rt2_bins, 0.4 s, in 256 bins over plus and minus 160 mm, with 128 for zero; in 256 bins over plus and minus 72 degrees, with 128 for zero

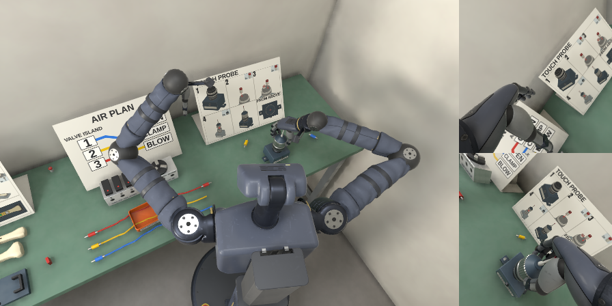R 457 -167 128, 0 0 -100, 73 69 0, 50, tips 16 15 125, 21 80 126, 4 80 126, -13 74 122, -27 75 109. L 514 222 326, 0 0 -100, -100 0 0, 96, tips 15 12 123, 21 -106 124, 4 -106 125, -13 -107 122, -28 -104 102. Base. Camera -262 183 1170, 53 -10 -84, -10 -99 5

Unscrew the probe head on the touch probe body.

0 128 128 128 128 128 128 102 128 122 128 128 132 128 128 132 128 128 132 128 128 132 128 128 128 128 128 128 128 0 128 128 128 128 128 128 128 128 128 128 128 128 128 128 128 128 128 128
